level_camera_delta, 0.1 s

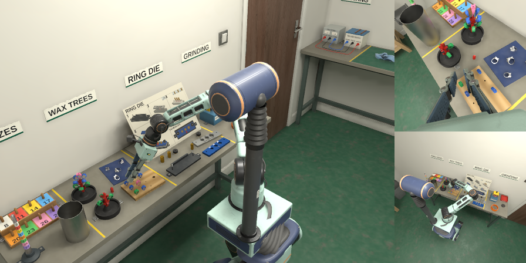R -329 1013 1187, -51 83 -21, -38 0 93, 23. Base. Camera 1135, -2 55 83, 100 3 0

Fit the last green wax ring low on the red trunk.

R525522511494473511500 B500500500
